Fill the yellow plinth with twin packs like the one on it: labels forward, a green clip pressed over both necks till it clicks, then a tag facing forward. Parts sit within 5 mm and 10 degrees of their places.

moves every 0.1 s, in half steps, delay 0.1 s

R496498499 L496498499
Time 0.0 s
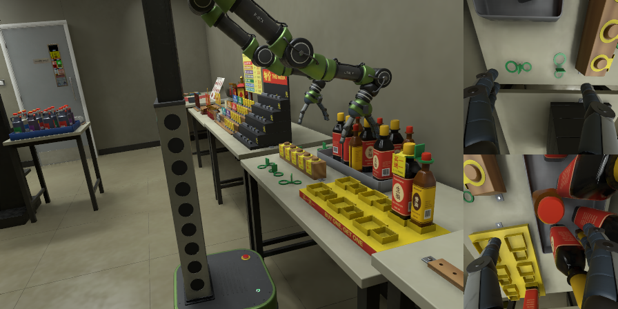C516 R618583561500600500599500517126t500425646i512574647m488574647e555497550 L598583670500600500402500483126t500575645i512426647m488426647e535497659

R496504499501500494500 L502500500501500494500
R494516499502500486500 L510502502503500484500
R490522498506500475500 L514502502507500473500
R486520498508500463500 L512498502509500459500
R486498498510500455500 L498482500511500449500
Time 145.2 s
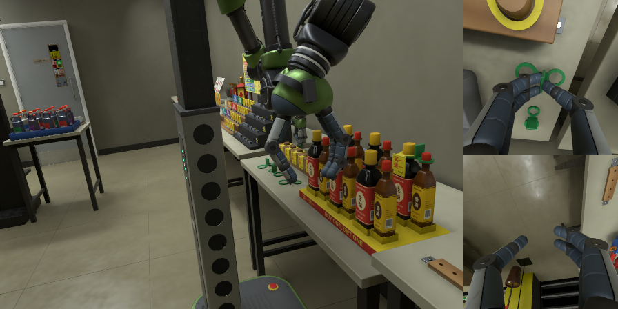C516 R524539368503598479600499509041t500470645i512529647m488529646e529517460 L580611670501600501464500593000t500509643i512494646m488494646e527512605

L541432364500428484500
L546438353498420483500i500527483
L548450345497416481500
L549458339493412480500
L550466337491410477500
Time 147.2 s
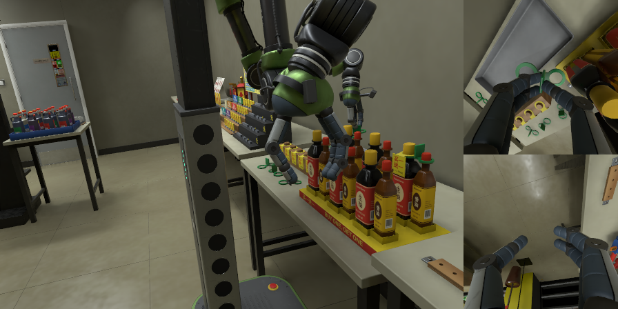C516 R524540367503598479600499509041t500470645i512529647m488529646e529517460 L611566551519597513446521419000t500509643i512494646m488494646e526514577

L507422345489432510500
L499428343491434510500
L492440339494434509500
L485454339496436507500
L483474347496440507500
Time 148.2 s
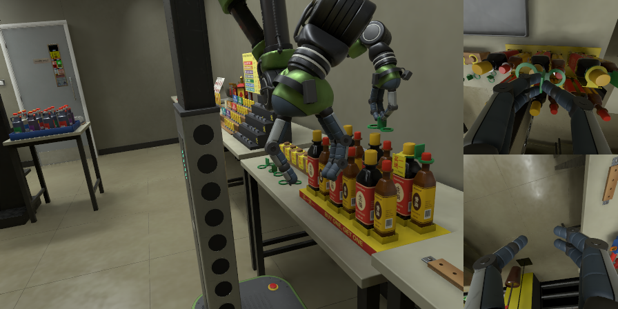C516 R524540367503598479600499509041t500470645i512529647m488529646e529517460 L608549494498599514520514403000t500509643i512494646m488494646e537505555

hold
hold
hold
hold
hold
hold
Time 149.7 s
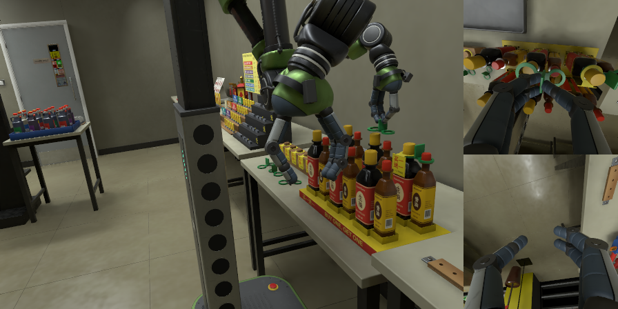C516 R524540367503598479600499509041t500470645i512529647m488529646e529517460 L608551492497599513523514404000t500509644i512494646m488494646e537505554

L495540503
L498534501
L498522501
hold
hold
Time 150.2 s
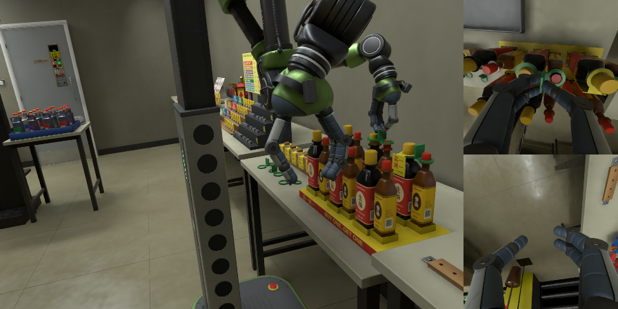C516 R524540367503598479600499509041t500470645i512529647m488529646e529517460 L608558492497599514522514403000t500509644i512494646m488494646e537506554

hold
hold
L498506501
L498516501
L498522501
L498524501
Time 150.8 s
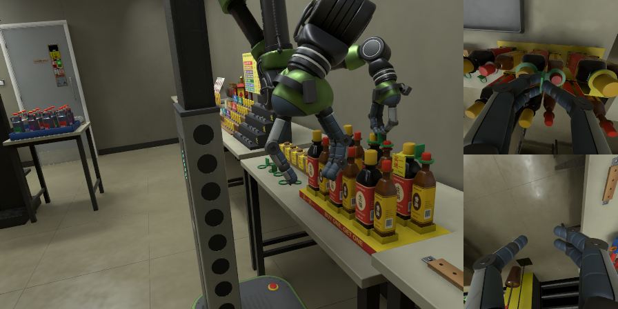C516 R524540367503598479600499509041t500470645i512529647m488529646e529517460 L608560492497599514522514403000t500509644i512494646m488494646e536506554

L498526501
L495530503
L495538505
L495542505t500469479i500527484m500527484
hold
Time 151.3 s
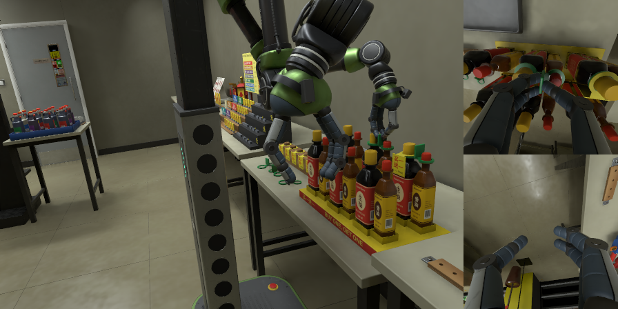C516 R524539368503598479600499509041t500470645i512529647m488529646e529517460 L608562492498599513522513403000t500509643i512494646m488494646e537505554

L494540507
hold
hold
hold
L493526511
L493516511
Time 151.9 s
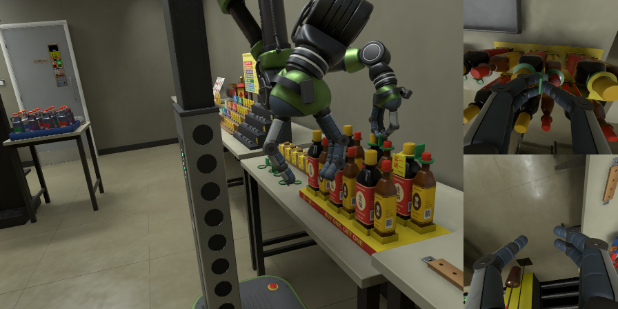C516 R523540367503598479600499509041t500470645i512529647m488529646e529517460 L608563491499599513522513403000t500507642i512493645m488493645e537505554

L493506511
L494498509
L494494507
L495492505
hold
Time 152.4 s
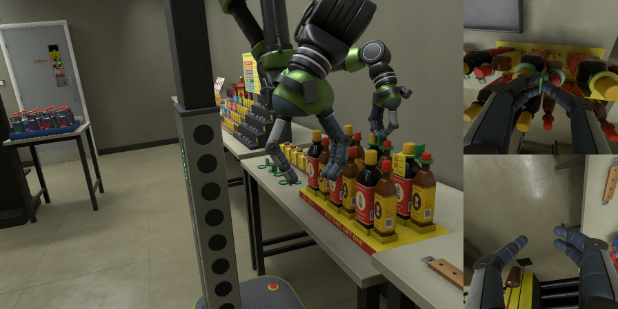C516 R524540367503598479600499509041t500470645i512529647m488529646e529517460 L608562492497599514522514403000t500508643i512493646m488493646e537506554

hold
hold
L498494501
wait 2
L498496501t500484491i500515493m500515493
Lt500500499i500501500m500501500
L498480501t500501500i500499500m500499500
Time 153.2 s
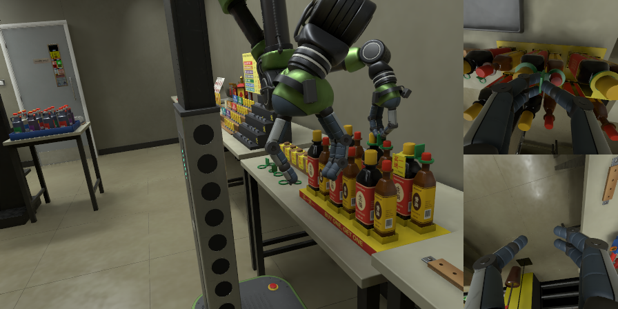C516 R524539367503598479600499509041t500470645i512529647m488529646e529517460 L608562492497599514522514403000t500508643i512493646m488493646e536506555

L497464503t500502500i500497500m500497500
L491450512500506500500
L479450526498514500500
L457468555497530497500t500501501i500496500m500496500
L435486586495544497500t500502501i500496500m500496500
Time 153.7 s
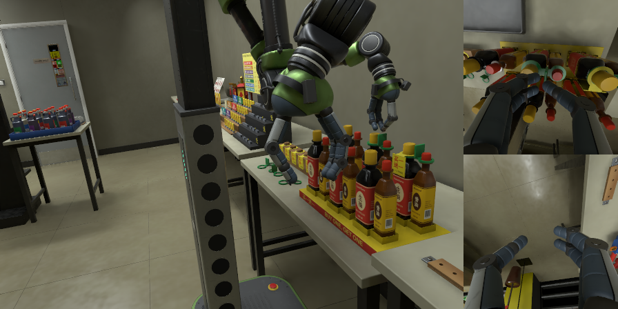C516 R524540367503598479600499509041t500470645i512529647m488529646e529517460 L607555494498599513519514403004t500511643i512490646m488490646e536506555

L413508616495560495500t500503502m500496500
L399520637495572495500i500498500
L394532646496580491500t500502501
L393538650497584489500
L402548650499586487500
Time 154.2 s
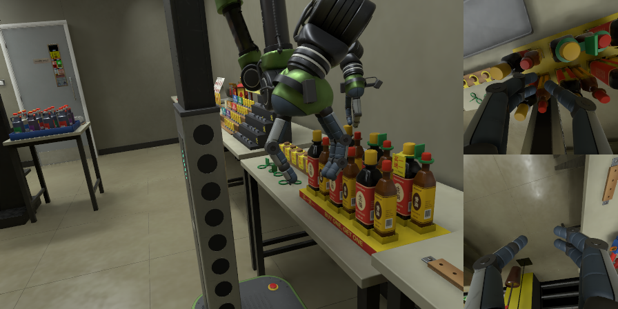C516 R524539368503598479600499509041t500470645i512529647m488529646e529517460 L592556516507599509481510402011t500514645i512486646m488486646e519516571

L409558648504586484500
L412576641508588484500
L410592634513590481500
L408604627519592482500
L405610622523596483500
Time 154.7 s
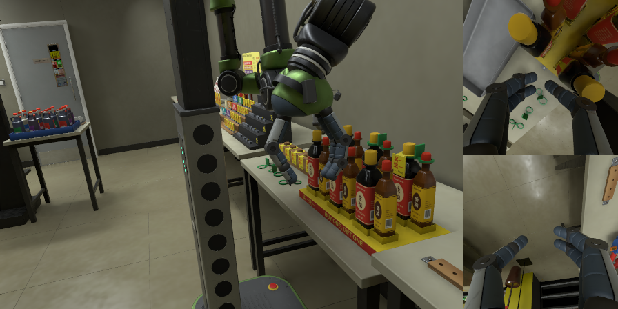C516 R524540367503598479600499509041t500470645i512529647m488529646e529517460 L575570547523597502427519435012t500515645i512486646m488486646e490519586

L405606622527602490500
L407602623529606499500
L413590624531608508500
L417582623529608516500
L421572622527608523500
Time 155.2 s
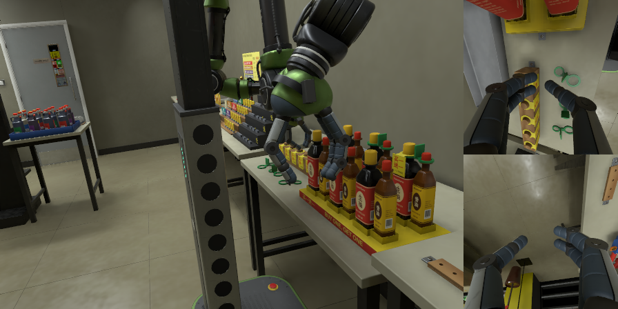C516 R524539367503598479600499509041t500470645i512529647m488529646e529517460 L559588570529596499405529493012t500515645i512486646m488486646e477516588

L424566621524610527500
L426562621522610528500
L426560619519610530500
L432556613514602526500
L439550600511592523500
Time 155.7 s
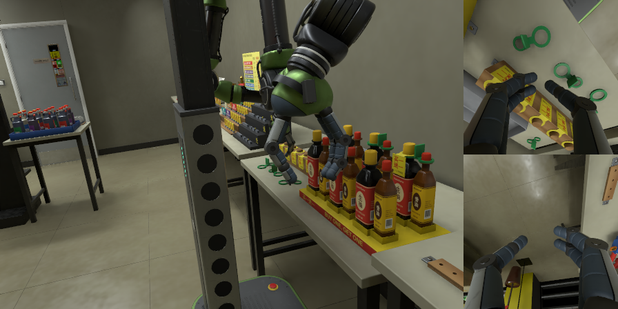C516 R524540367503598479600499509041t500470645i512529647m488529646e529517460 L545602594513599498424512564012t500515645i512486646m488486646e471515583

L452538576508570518500
L466526553505550514500
L481516532504528507500
L492508516
L498504508502506500500
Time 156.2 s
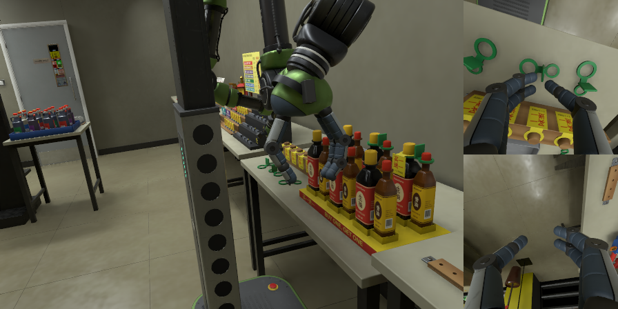C516 R524540367503598479600499509041t500470645i512529647m488529646e529517460 L536609608500600499461501592012t500515645i512486646m488486646e469514577

hold
hold
hold
L500512500
L500526500500500498500
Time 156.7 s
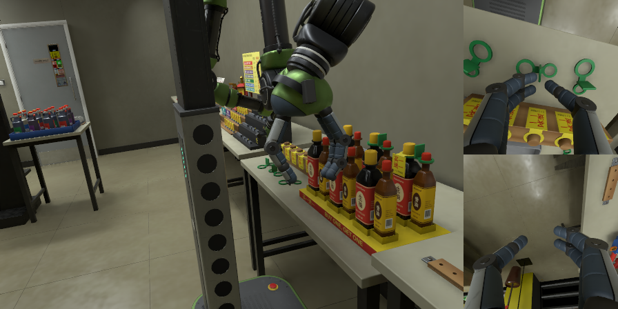C516 R524540367503598479600499509041t500470645i512529647m488529646e529517460 L536609609500600500463500593012t500515645i512486646m488486646e468514577

L502540500
L501544502
L501540502
L500532502
L498520500
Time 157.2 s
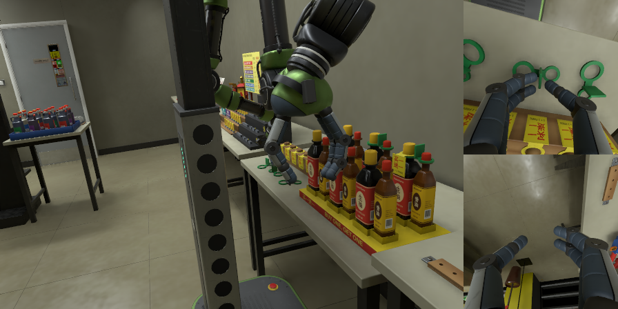C516 R524540367503598479600499509041t500470645i512529647m488529646e529517460 L537617609500600500463500593012t500515645i512486646m488486646e471515578

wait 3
L500500502
hold
Lt500496500i500504500m500504500
hold
L500500502t500495500i500504500m500505500
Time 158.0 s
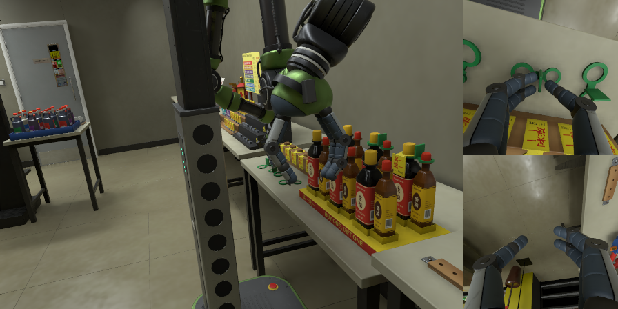C516 R524540367503598479600499509041t500470645i512529647m488529646e529517460 L537619609500600500463500593011t500514645i512487646m488486646e473515578

Lt500495500i500504500m500505500
Lt500495500i500504500m500505500
Lt500499500i500501500m500501500
L500494502500498500500t500487493i500510495m500510495
L500482500t500474483i500521489m500521489
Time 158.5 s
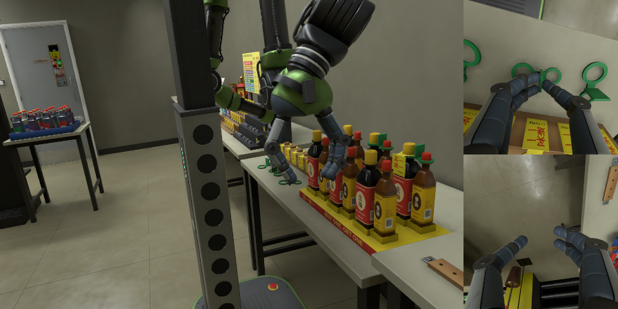C516 R524540367503598479600499509041t500470645i512529647m488529646e529517460 L537618609500600500463500593002t500510646i512490647m488491647e473515578

L500464492500490498500t500466475i500528483m500528483
L502446478501478494500t500468477i500527484
L505434456501456490500m500528483
L510428430498432485500t500470479i500528484
L515428411495414480500
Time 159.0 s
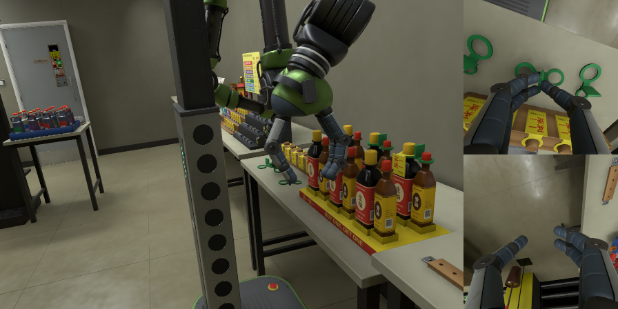C516 R524540367503598479600499509041t500470645i512529647m488529646e529517460 L537611606503600501454501589000t500506643i512491646m488492646e469514579

L516430399491404477500
L515432394488398476500
L515432392484396475500
L516432390481396479500
L518430391478396482500
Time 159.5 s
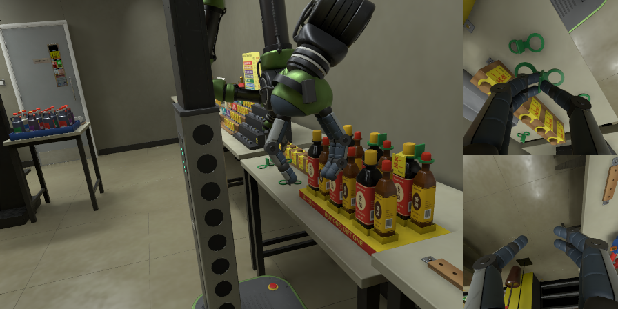C516 R524540367503598479600499509041t500470645i512529647m488529646e529517460 L540597587518598502411516543000t500506644i512491646m488492646e464512587

L522422390476396488500
L528414390475394494500
L533404389477394500500
L539394388478394507500
L543388387480394513500
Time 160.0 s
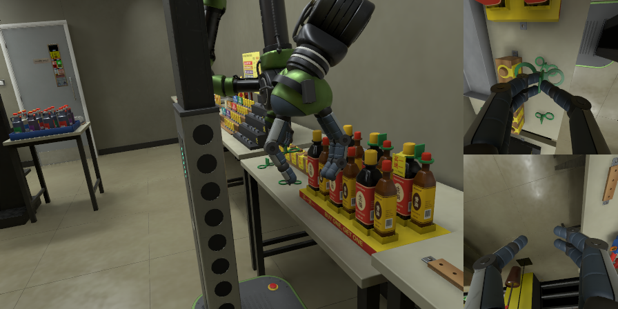C516 R524539367503598479600499509041t500470645i512529647m488529646e529517460 L544581565525597505407525472000t500506644i512491646m488492646e465512594

L545384388481394516500
L549386389485394517500
L551388389490394516500
L558402393493394513500
L568420396498394510500
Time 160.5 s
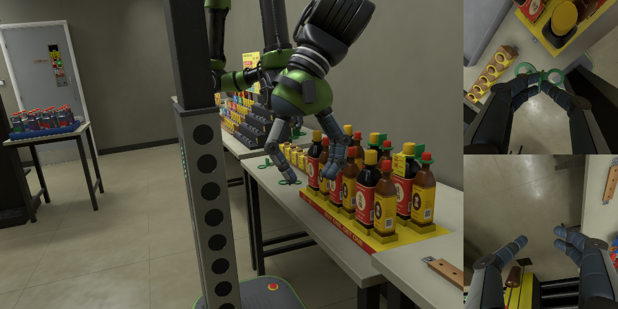C516 R524540367503598479600499509041t500470645i512529647m488529646e529517460 L552559543511599509448513415000t500506644i512491646m488492646e481517593

L574446403498400508500
L578472415501408504500t500471480i500529483m500529483
L567490432501426502500
L552502451502446500500
L532504471500466498500
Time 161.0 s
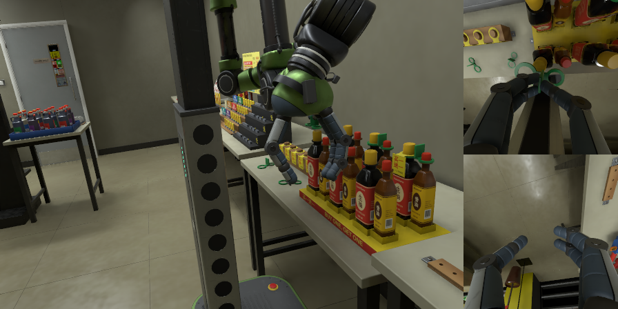C516 R524540367503598479600499509041t500470645i512529647m488529646e529517460 L566549524498599513511513401000t500507644i512491646m488492646e499519583

hold
hold
L500500500
hold
hold
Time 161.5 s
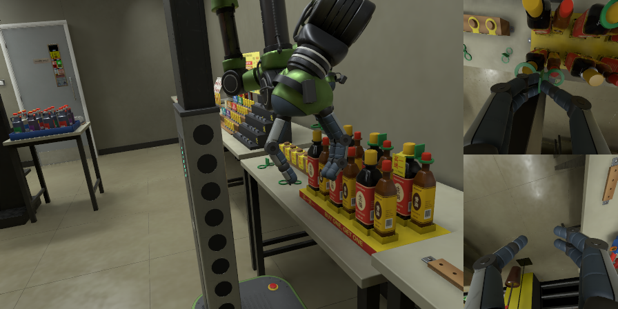C516 R524539367503598479600499509041t500470645i512529647m488529646e529517460 L570550520497599512525513404000t500507644i512491646m488492646e503519580

hold
hold
L498508501502502500500
L496516501503502503500
L494526500
L496530501504502501500
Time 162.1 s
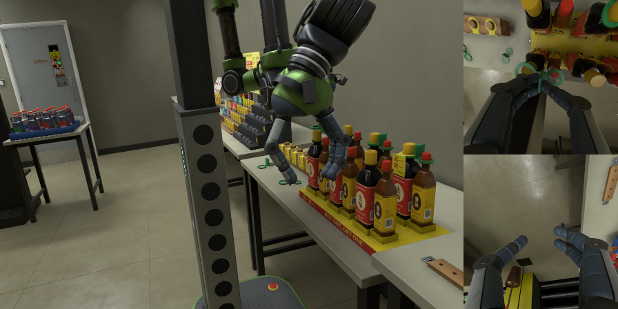C516 R524540367503598479600499509041t500470645i512529647m488529646e529517460 L570551520496599514525514404000t500507644i512491646m488492646e503519580

L496532501502502500500
L498532501
L498530501
L498526501t500471481i500529482m500529482
hold
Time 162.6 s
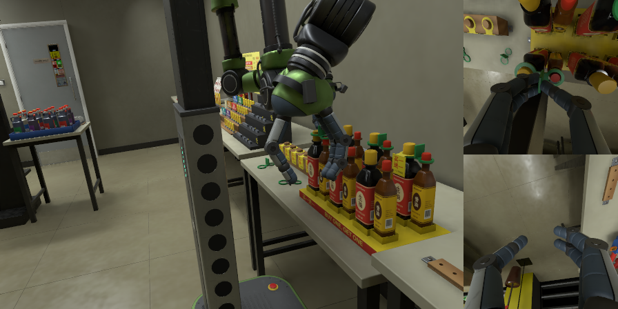C516 R524540367503598479600499509041t500470645i512529647m488529646e529517460 L570557519496599515524516404000t500507644i512491646m488492646e502519581

L498508501
hold
hold
hold
L500508502
L500516502
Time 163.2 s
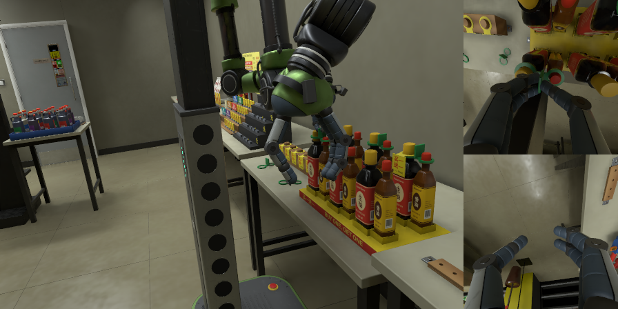C516 R524540367503598479600499509041t500470645i512529647m488529646e529517460 L569559519496599515524515404000t500507644i512492646m488492646e502519581

L498524501
L498526501
L498528501
L497532503
L497538503t500469478i500527485m500527485
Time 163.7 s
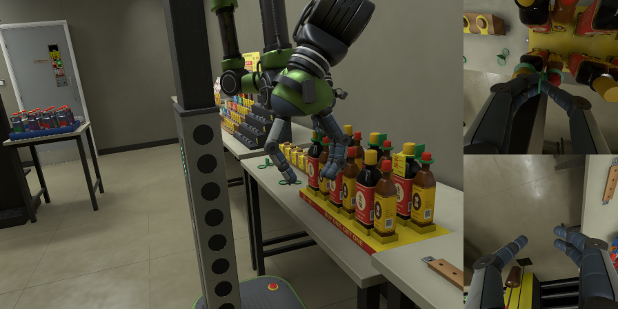C516 R524539367503598479600499509041t500470645i512529647m488529646e529517460 L570562519496599514524515404000t500506643i512491645m488492646e501519581

L497542505
L497542505
hold
hold
Lt500472481m500529485
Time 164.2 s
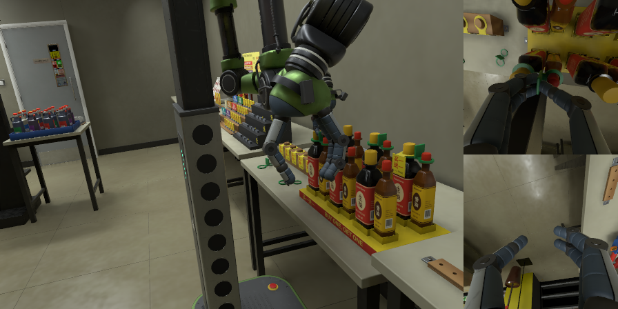C516 R523540367503598479600499509041t500470645i512529647m488529646e529517460 L570563518497599514524515404000t500504641i512489645m488490645e502519581

L495538511
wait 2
L495526511
L495514511
L496506509
L496500507
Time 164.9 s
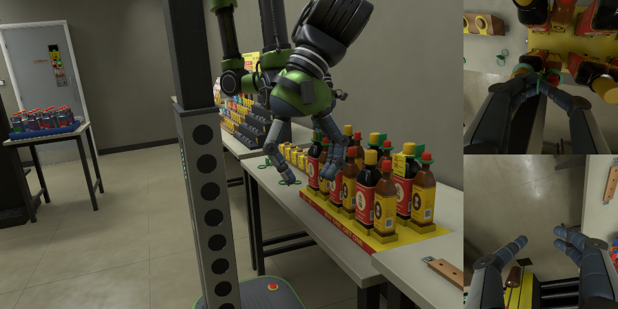C516 R524540367503598479600499509041t500470645i512529647m488529646e529517460 L570563519497599515524515404000t500504641i512489645m488490646e502519581

L497496505
L497494505
hold
hold
hold
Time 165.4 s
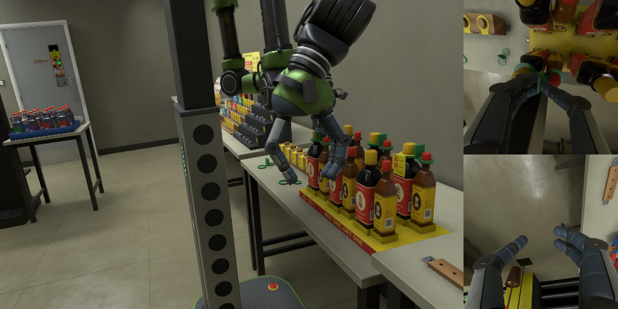C516 R524539367503598479600499509041t500470645i512529647m488529646e529517460 L570562519496599515524516404000t500505642i512490646m488490646e501519581

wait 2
Lt500484491i500515493m500515493
Lt500499500i500501500m500501500
L500484502t500501500i500499500m500499500
L499466504t500502500i500498500m500497500
L503450513500496500500t500502499i500498499
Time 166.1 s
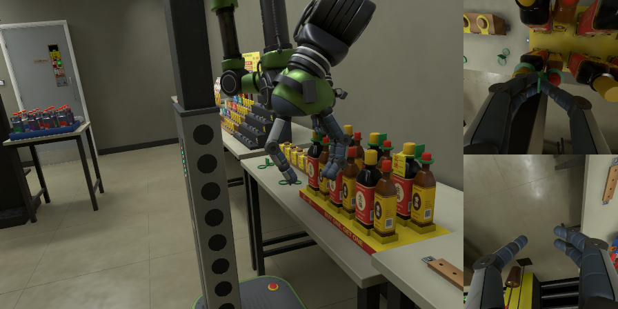C516 R524539367503598479600499509041t500470645i512529647m488529646e529517460 L569562519496599515524516404002t500507643i512488647m488489647e501519581

L507448531499488498500
L519470563499476496500t500503501m500498500
L531498597498464493500t500504502
L543528629498454493500t500505502i500499501
L551550647498446491500
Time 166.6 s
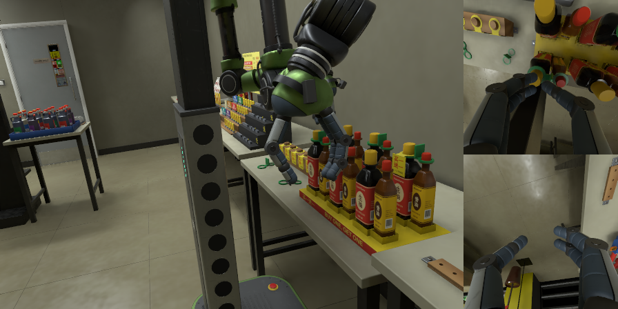C516 R524540367503598479600499509041t500470645i512529647m488529646e529517460 L573555527496599514534514407007t500511644i512486646m488486647e500519583

L553566658498440491500t500503501
L554574660498438491500
L555576663498436491500
L555578663498436491500
L555578663498436491500
